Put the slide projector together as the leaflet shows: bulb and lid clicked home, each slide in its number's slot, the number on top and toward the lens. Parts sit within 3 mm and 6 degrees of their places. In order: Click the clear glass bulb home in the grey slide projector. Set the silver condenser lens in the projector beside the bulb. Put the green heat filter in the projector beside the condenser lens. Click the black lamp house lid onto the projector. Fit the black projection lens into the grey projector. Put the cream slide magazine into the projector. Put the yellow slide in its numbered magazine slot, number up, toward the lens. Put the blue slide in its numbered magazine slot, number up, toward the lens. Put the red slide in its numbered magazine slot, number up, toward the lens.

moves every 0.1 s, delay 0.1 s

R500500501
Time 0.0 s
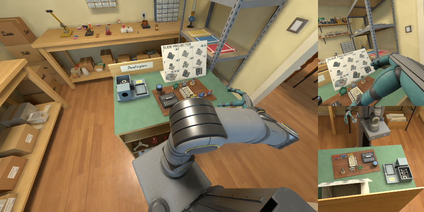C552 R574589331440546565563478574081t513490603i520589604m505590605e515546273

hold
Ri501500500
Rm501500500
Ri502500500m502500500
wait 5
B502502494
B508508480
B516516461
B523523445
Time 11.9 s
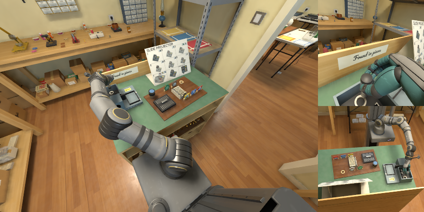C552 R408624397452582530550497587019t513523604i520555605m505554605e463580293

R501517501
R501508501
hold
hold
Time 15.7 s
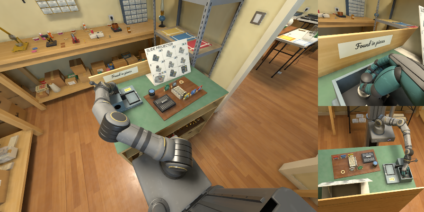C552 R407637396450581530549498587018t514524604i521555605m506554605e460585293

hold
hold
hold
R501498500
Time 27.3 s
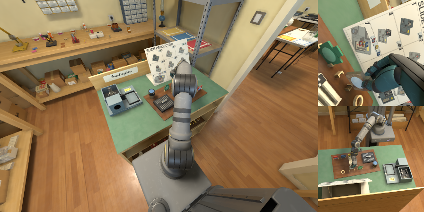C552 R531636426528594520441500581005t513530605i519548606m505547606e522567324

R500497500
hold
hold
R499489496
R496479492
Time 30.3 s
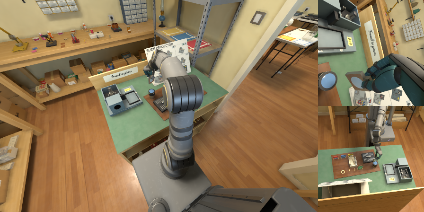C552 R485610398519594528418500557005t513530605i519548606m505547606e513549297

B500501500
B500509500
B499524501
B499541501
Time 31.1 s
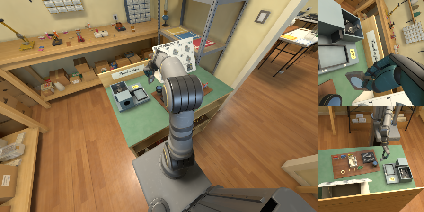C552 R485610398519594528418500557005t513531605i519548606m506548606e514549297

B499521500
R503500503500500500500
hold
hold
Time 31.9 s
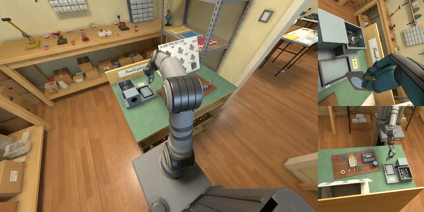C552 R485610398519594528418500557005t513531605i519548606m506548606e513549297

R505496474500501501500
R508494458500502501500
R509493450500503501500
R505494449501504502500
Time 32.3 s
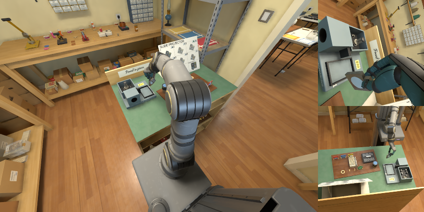C552 R487609389519594528418499558005t513531605i519549606m506548606e515547290

R497494455501505502500
R480497473501507504500
R464499495501508504500
R451502517502510505500
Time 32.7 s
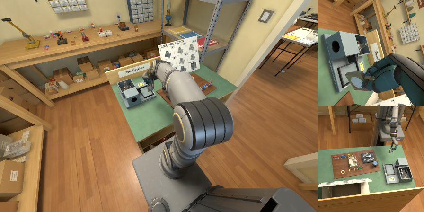C552 R484607375518594529422495563005t513531605i519548606m506548606e518546274

R444504530502510505500
R441505536503510506500
R439505538503510506500
R439506539504510507500
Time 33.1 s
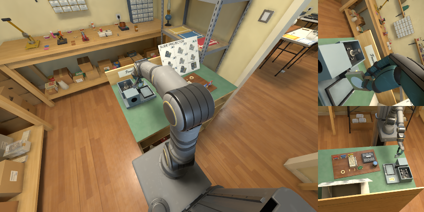C552 R466609384516594529431490572005t513531605i519549606m506548606e514546284

R441508538504510506500
R447516535504510506500
R454525530504509505500
R467530522503507504500
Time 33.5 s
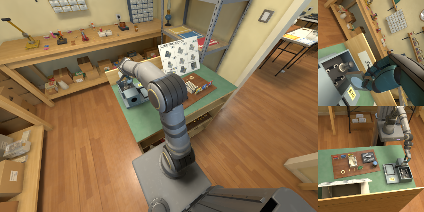C552 R446612397513594531441483579005t513531605i519549606m506548606e504552300

R480531514503505502500
R491529508502503501500
R497526503502502501500
R500518501
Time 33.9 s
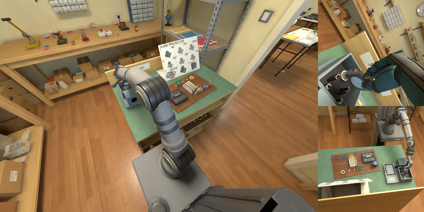C552 R439623401513594532446479582005t513531605i519549606m506548606e495558306

hold
hold
hold
R500502501501501500500
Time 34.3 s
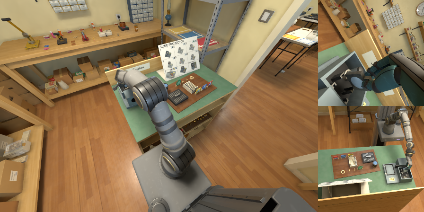C552 R439626401512594533447478582005t513531605i519549606m506548606e492559306

R500505501
R500507501501501501500
R500506501
R502504502
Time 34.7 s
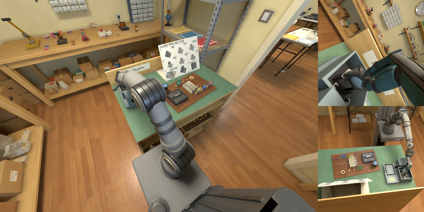C552 R439628402512593534448477582005t513531605i519549606m506548606e491559306

R503502502500501499500
R501501501502501496500
R498501499503502494500
R497502497503502495500
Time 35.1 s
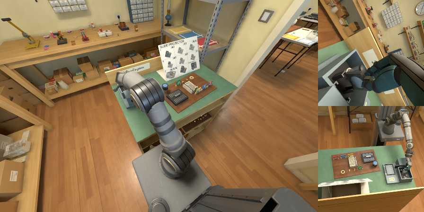C552 R439629402514593535448477582005t513531605i519548606m506548606e490560306

R499501498502501496500
R500500501497501497500
R498500504493500495500
R497500507489500494500
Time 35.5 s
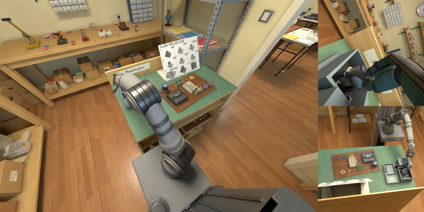C552 R439629402520592535448479583005t513531605i519549606m506548606e488561305

R496500508488499494500
R496500508487500494500
R496501507488500495500
R498501505492500496500
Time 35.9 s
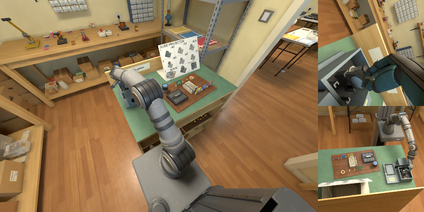C552 R438629404527594522447495585005t513531605i519549606m506548606e489565312

hold
hold
hold
R500505501
R500511500
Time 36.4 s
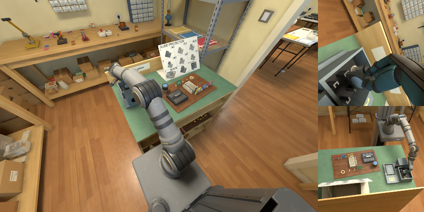C552 R437630404529594517447501585005t513531605i519549606m506548606e489568316

R500516500
R501516500
R501514500
R501510500
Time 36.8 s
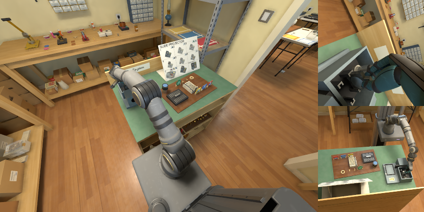C552 R437634404529594517447501585005t513531605i519549606m506548606e488569317

hold
R501502501
R501500501499500500500
hold
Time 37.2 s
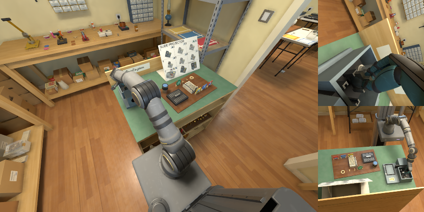C552 R437637404529594517447501585005t513531605i519549606m506548606e487570317

hold
hold
Rt501506498i500497499
Rt500502500i500499500m500499500
Rt500499500i500501500m500501500
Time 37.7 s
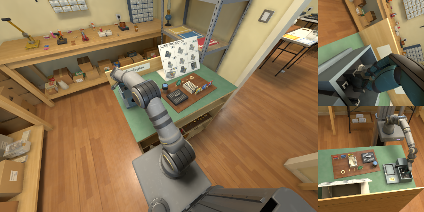C552 R437637404529594516447502585005t513530605i520549606m506548606e488570317

Rt500499500i500502500m500502500
Rt500498500i500502500m500503500
Rt500498500i500503500m500504500
Rt499495499i500506500m500508500
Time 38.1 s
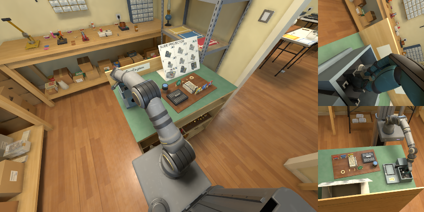C552 R437637404529594516447502585009t513528605i520550606m506548606e488570317

Ri500504500m500509500
Rt500497499
Rt500499500m500509501
R499500501i500499500m500510502
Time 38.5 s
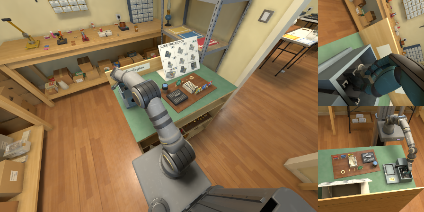C552 R437637404529594517447501585016t513524604i520555606m505550604e487570317

R497492500
R495483499m500510503
R492471498m500510503
R492464496i500501500m500502501
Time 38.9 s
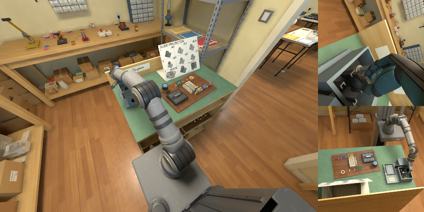C552 R436633404529594517447501585020t513524605i520554606m505559606e488569317

R493462495m500496500
R494467496m500494499
R496478498
R498489499
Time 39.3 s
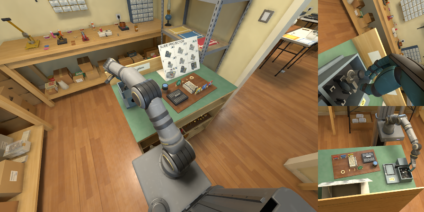C552 R434622402529594516447501585019t513524605i520555606m505556606e488568315

hold
hold
hold
R508496502
R517492504501500499500
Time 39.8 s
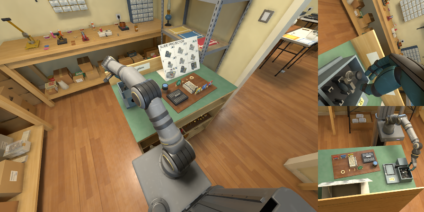C552 R433620402529594516447502585018t513524605i520555606m505555605e488568315

R534493508502499499500
R548498510502499498500
R560503513502499498500
R564505514502499497500
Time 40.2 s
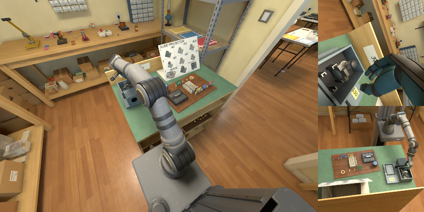C552 R445619405530594519446501584018t513524605i520555606m505555605e493564314

R566505515502499497500
R566505515502499497500
R566504515502499497500
R566505514
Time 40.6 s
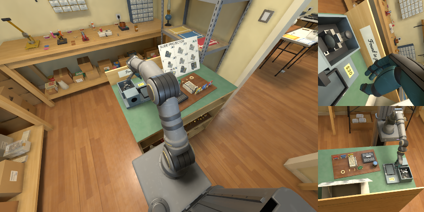C552 R467620410533592521445500583018t513524605i520555606m505555605e502558311

R566505514502499497500
R566505514502499497500
R566505514502499497500
R566505514502499497500
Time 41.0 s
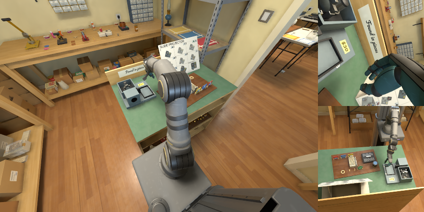C552 R489622414536590524444500583018t513524605i520555606m505555605e510556311

R566505515502499497500
R565505515502499497500
R565505515502499497500
R564505514502499497500
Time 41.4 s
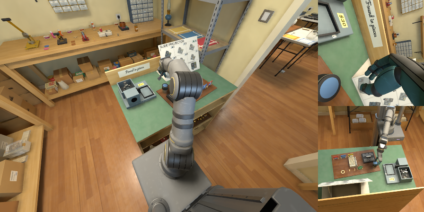C552 R512624419538589526443500582018t513524605i520555606m505555605e520557313

R559508514502499498500
R551512513502499498500
R537518512
R524521510
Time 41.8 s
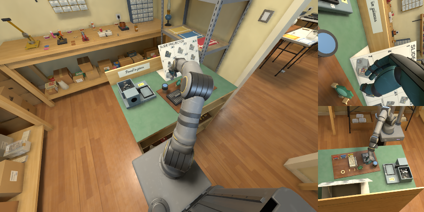C552 R531627424540587529442500581018t513524605i520555606m505555605e530560316

R511517506
R504509503
hold
hold
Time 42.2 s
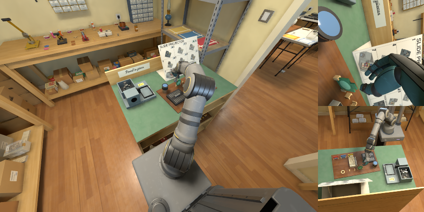C552 R536632426540587529441500581018t513524605i520555606m505555605e533564319

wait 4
R499500500
hold
hold
R503507503
R507515505
R510520507
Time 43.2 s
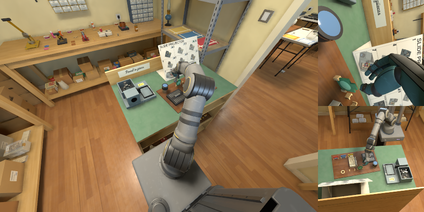C552 R536633426540587529441500581018t513524605i520555606m505555605e533564319

R510519507
R508516506
R507516505
R507514505
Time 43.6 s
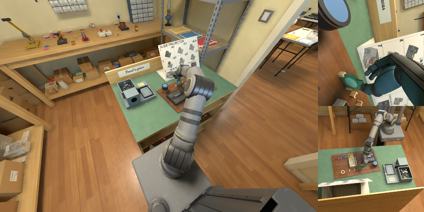C552 R539639428540587529441500581018t513524605i520555606m505555605e535568322

R507514505
hold
R502505502
hold
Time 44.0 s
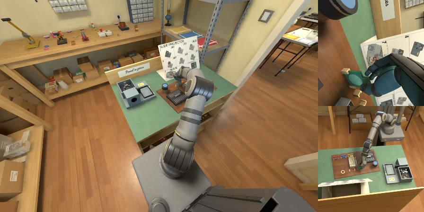C552 R541644430540587529441500581018t513524605i520555606m505555605e537571324

Rt500504500i500496500m500497500
Rt500506500i500494500m500495500
Ri500494500m500495500
Rt500506500i500493500m500494500
